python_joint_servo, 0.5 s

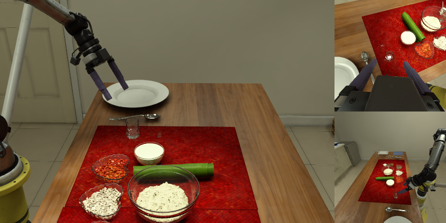R joints -61 2 25 100 -41 59 111, 300 257 157, 51 -25 -82, -45 -89 0, 80. Camera 495 -750 613, -3 89 -46, 100 3 -1
arm.servo_j([-1.058, 0.035, 0.439, 1.744, -0.722, 1.027, 1.942])
arm.gripper.move(0.080)

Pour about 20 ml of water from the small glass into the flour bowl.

arm.servo_j([-1.062, 0.031, 0.429, 1.737, -0.713, 1.046, 1.930])
